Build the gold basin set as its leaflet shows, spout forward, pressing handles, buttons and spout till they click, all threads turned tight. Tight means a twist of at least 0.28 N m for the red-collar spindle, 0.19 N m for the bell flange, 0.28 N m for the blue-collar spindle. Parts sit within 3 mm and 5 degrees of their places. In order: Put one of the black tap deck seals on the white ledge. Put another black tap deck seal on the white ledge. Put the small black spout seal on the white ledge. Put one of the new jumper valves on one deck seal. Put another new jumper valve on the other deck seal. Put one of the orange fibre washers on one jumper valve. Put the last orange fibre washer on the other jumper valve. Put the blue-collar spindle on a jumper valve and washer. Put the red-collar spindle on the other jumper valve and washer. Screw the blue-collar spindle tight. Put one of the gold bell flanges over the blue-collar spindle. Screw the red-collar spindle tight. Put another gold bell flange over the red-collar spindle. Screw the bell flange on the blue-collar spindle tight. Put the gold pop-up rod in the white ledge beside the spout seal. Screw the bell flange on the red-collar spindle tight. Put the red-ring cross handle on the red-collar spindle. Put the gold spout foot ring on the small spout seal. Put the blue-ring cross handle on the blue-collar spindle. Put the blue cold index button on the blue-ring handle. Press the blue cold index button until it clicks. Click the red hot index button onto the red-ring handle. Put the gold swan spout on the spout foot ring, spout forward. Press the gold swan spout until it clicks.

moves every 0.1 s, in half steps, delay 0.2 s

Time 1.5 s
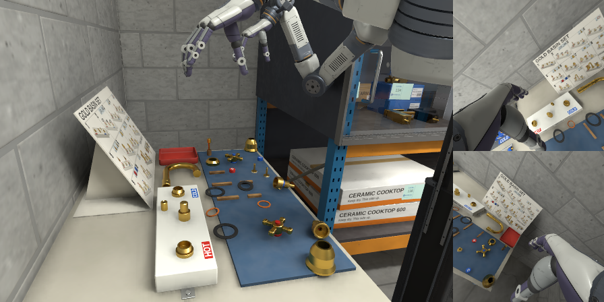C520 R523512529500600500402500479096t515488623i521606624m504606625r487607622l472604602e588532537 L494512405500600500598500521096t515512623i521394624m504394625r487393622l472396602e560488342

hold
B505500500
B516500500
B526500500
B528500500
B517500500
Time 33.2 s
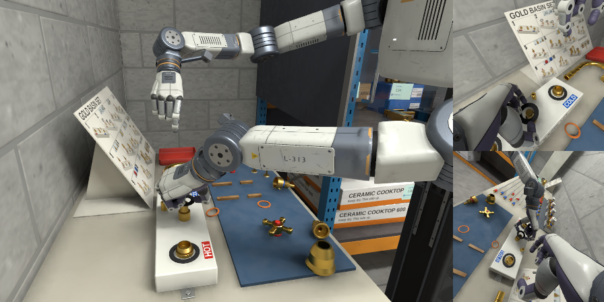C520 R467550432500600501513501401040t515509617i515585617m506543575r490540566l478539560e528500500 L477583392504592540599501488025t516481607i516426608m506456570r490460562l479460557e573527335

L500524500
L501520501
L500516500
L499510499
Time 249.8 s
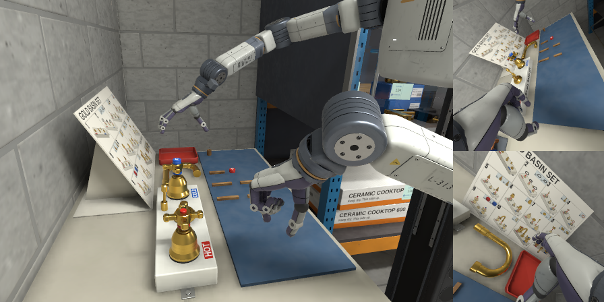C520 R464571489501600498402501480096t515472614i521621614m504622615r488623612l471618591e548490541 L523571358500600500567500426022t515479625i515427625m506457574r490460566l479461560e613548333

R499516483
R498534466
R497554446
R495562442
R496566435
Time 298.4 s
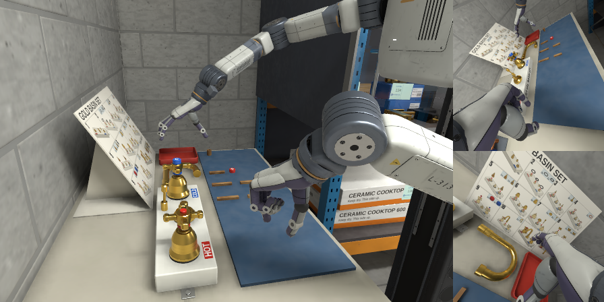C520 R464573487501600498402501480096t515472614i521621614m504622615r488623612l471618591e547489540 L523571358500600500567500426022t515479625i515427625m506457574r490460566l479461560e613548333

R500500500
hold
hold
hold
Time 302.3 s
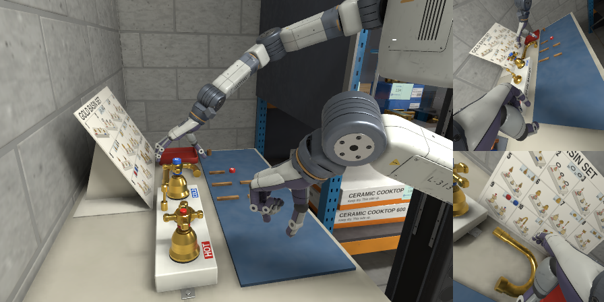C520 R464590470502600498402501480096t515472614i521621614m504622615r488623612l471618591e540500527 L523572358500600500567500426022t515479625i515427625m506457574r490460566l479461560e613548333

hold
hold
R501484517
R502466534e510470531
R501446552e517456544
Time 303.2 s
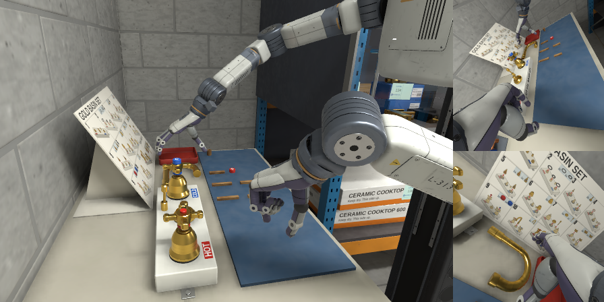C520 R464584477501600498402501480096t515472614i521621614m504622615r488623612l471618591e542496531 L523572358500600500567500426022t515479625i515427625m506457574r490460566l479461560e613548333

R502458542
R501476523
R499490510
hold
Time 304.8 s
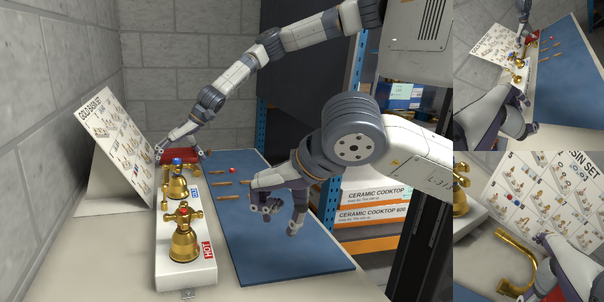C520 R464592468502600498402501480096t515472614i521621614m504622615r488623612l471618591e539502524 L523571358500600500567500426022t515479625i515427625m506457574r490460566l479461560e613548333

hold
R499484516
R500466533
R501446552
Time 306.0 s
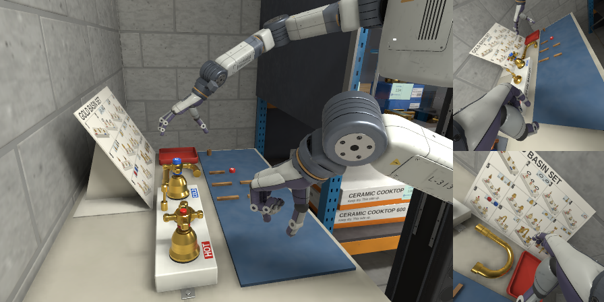C520 R464572489501600498402501480096t515472614i521621614m504622615r488623612l471618591e547488540 L523571358500600500567500426022t515479625i515427625m506457574r490460566l479461560e613548333

hold
hold
hold
R499516483
R498534466
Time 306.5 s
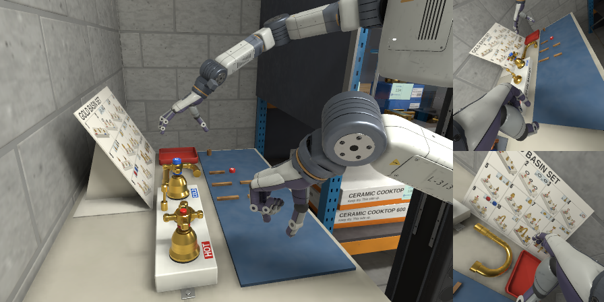C520 R464572489501600498402501480096t515472614i521621614m504622615r488623612l471618591e547488540 L523572358500600500567500426022t515479625i515427625m506457574r490460566l479461560e613548333

R499552448
R497562441
R496566435
R497566438
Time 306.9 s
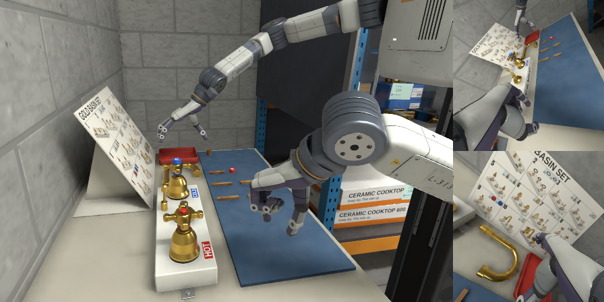C520 R464579482502600498402501480096t515472614i521621614m504622615r488623612l471618591e545491536 L523571358500600500567500426022t515479625i515427625m506457574r490460566l479461560e613548333

R497554446
R499542459
R499522477
hold
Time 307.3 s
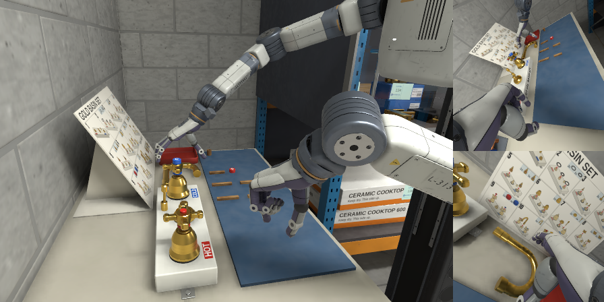C520 R464591469502600498402501480096t515472614i521621614m504622615r488623612l471618591e539502525 L523572358500600500567500426022t515479625i515427625m506457574r490460566l479461560e613548333

hold
hold
R502484515e502480515
R502466534
R501446552
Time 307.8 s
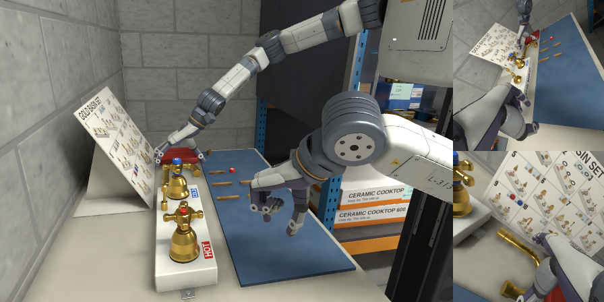C520 R463592468501600498402501480096t515472614i521621614m504622615r488623612l471618591e539502524 L523571358500600500567500426022t515479625i515427625m506457574r490460566l479461560e613548333

R505440561
R502432566
R504436565
R503446554
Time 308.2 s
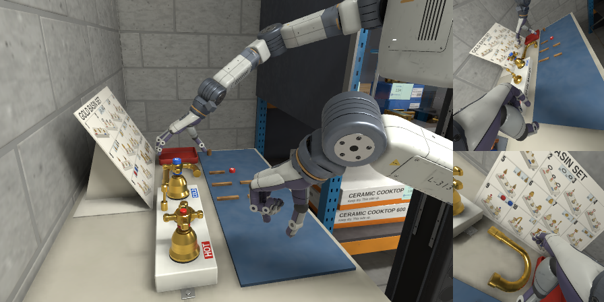C520 R464584477501600498402501480096t515472614i521621614m504622615r488623612l471618591e542496531 L523572358500600500567500426022t515479625i515427625m506457574r490460566l479461560e613548333

R502458542
R500476521
hold
hold
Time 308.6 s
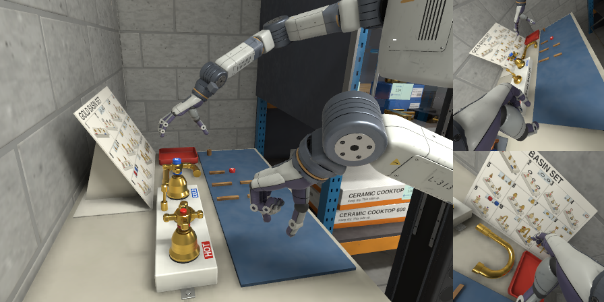C520 R464572488501600498402501480096t515472614i521621614m504622615r488623612l471618591e548488540 L523571358500600500567500426022t515479625i515427625m506457574r490460566l479461560e613548333

hold
hold
R501516484
R500534467
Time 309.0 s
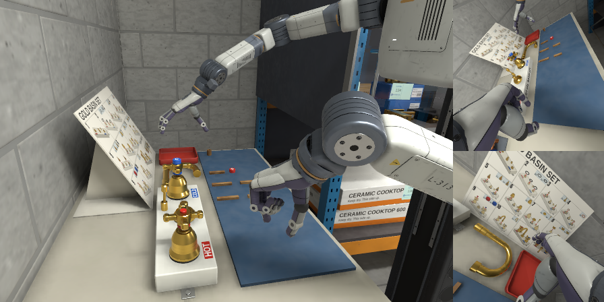C520 R464571489501600498402501480096t515472614i521621614m504622615r488623612l471618591e547488540 L523572358500600500567500426022t515479625i515427625m506457574r490460566l479461560e613548333

R499554448e474530463
R495562439e471536455
R496566435e469540448
R497564438e472542448
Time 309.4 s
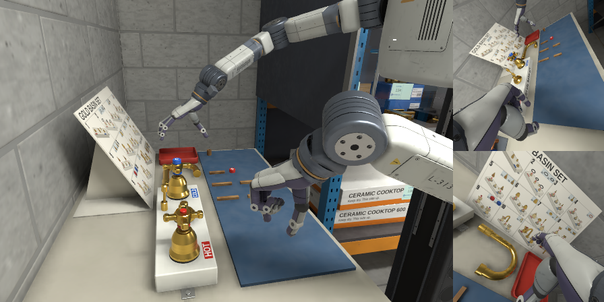C520 R464577483501600498402501480096t515472614i521621614m504622615r488623612l471618591e545491536 L523571358500600500567500426022t515479625i515427625m506457574r490460566l479461560e613548333

R497554446
R499542459
R497524476
R500510492
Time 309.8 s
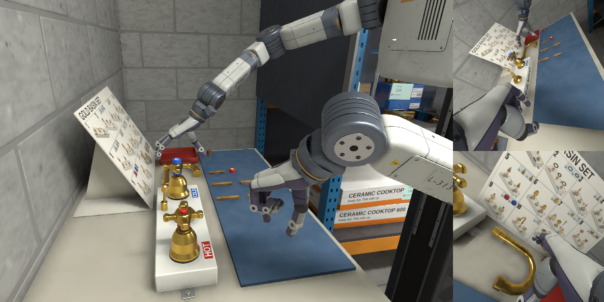C520 R464590471502600498402502480096t515472614i521621614m504622615r488623612l471618591e539499526 L523572358500600500567500426022t515479625i515427625m506457574r490460566l479461560e613548333

hold
hold
hold
R502484515
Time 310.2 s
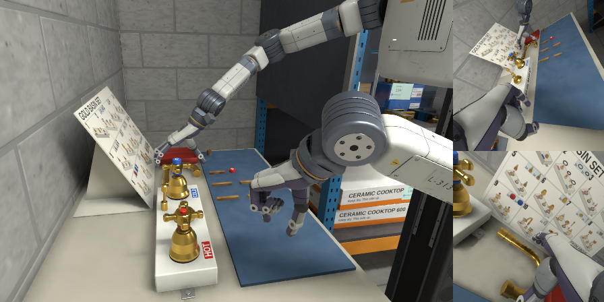C520 R463593468501600498402501480096t515472614i521621614m504622615r488623612l471618591e538502523 L523571358500600500567500426022t515479625i515427625m506457574r490460566l479461560e613548333

R503466532
R501446552
R503438559
R502434566
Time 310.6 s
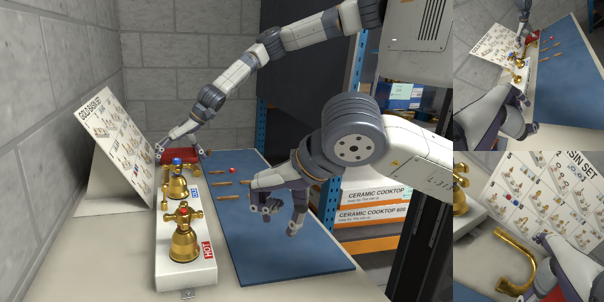C520 R464588472501600498402501480096t515472614i521621614m504622615r488623612l471618591e540500526 L523572358500600500567500426022t515479625i515427625m506457574r490460566l479461560e613548333

R505436563
R503446554
R501456541e519466527
R501476523
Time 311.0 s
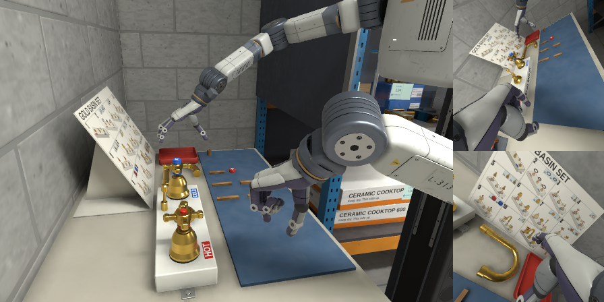C520 R464576485501600498402501480096t515472614i521621614m504622615r488623612l471618591e545492536 L523571358500600500567500426022t515479625i515427625m506457574r490460566l479461560e613548333

hold
R500500500
hold
hold
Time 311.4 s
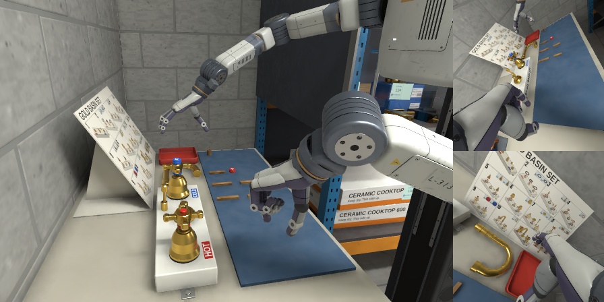C520 R464571489501600498402501480096t515472614i521621614m504622615r488623612l471618591e547487540 L523571358500600500567500426022t515479625i515427625m506457574r490460566l479461560e613548333

R499518483
R498536466
R499554448
R497560441
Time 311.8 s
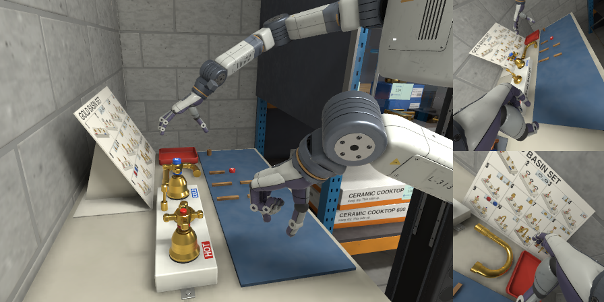C520 R464573487501600498402501480096t515472614i521621614m504622615r488623612l471618591e547488539 L523571358500600500567500426022t515479625i515427625m506457574r490460566l479461560e613548333

R496566435
R497564438
R497556446
R498542458
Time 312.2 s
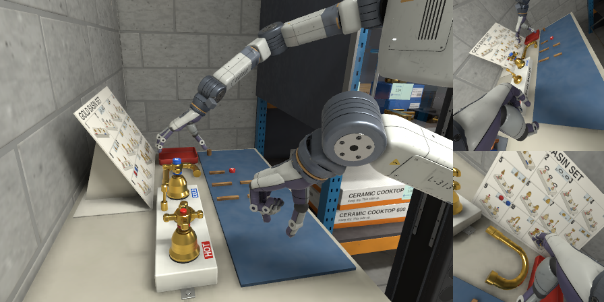C520 R464585475502600498402501480096t515472614i521621614m504622615r488623612l471618591e542495531 L523572358500600500567500426022t515479625i515427625m506457574r490460566l479461560e613548333

R499522477
R500508492
hold
hold
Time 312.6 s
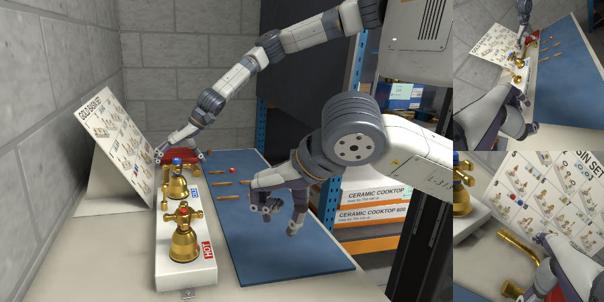C520 R463592468502600499402501480096t515472614i521621614m504622615r488623612l471618591e539502524 L523572358500600500567500426022t515479625i515427625m506457574r490460566l479461560e613548333

R501484517e502482515
R502466534e507468531
R501446552
R505438561
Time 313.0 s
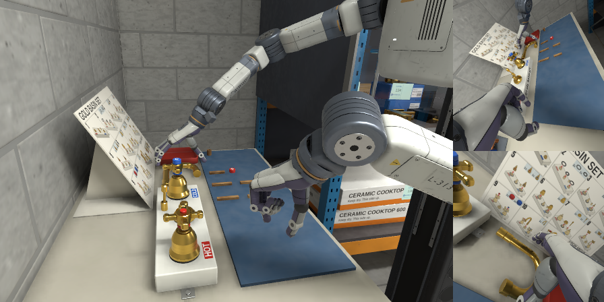C520 R464591470501600499402501480096t515472614i521621614m504622615r488623612l471618591e539501524 L523572358500600500567500426022t515479625i515427625m506457574r490460566l479461560e613548333

R504432568
R503436562
R501446552
R501458541
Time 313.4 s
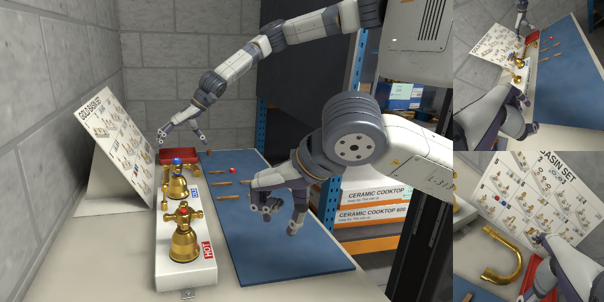C520 R464579482501600498402501480096t515472614i521621614m504622615r488623612l471618591e543493534 L523571358500600500567500426022t515479625i515427625m506457574r490460566l479461560e613548333

R501476523
hold
hold
hold
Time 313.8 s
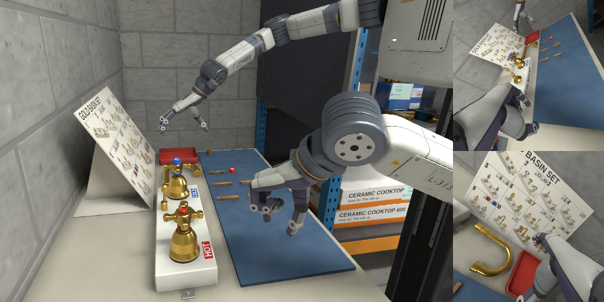C520 R464571489501600498402501480096t515472614i521621614m504622615r488623612l471618591e547488540 L523571358500600500567500426022t515479625i515427625m506457574r490460566l479461560e613548333

hold
Rl500499501
Rt500501501i499498502m500493502r500498500
Rt502505504i497493506m500463502r500476506l501491507
Rt501510507i495489508m501434483r500437495l503461515
Rt499513508i495488507m502435462r502425469l506430497
Rt501511505i497490505m502460460r503446451l507433465
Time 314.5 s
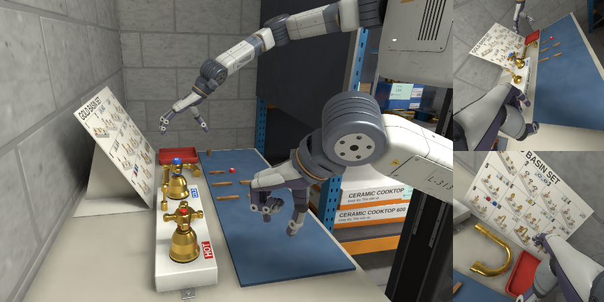C520 R464571489501600498402501480096t515474615i520620616m504610618r488616614l472616593e547488540 L523571358500600500567500426022t515479625i515427625m506457574r490460566l479461560e613548333

Rt499506502m501486475r502479464l505463457
Rt500502501r501496481l501491470
Rm500499496l500500490
Rr500500496l501500496
